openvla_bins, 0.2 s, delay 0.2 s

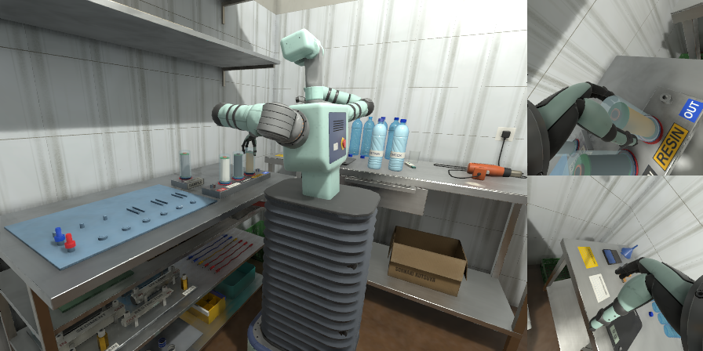R 243 -314 1490, -3 96 27, 2 -27 96, 81, tips 13 -10 103, 18 89 104, 3 90 105. L -74 -123 1360, -2 96 27, 67 21 -71, 67, tips 13 0 105, 20 -79 105, 5 -79 105. Base. Camera 393, 3 -96 -26

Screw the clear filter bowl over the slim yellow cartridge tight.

128 128 128 128 128 128 255 128 128 128 128 128 128 128 128 128 128 128 128 127 98 121 210 128 128 128 128 128 128 128 128 128 128 128 128
